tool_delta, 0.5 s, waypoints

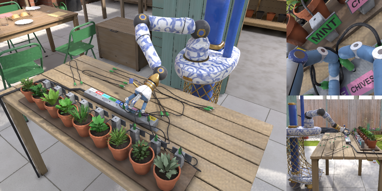R -75 665 799, -62 47 -63, 1 81 59, 4, tips 0 -1 133, 14 7 133, -11 6 131. Base. Camera 736, -1 58 81, 100 1 0

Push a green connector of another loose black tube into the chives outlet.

R500505497478492503497t500504497i494498496m502499498 B500500500
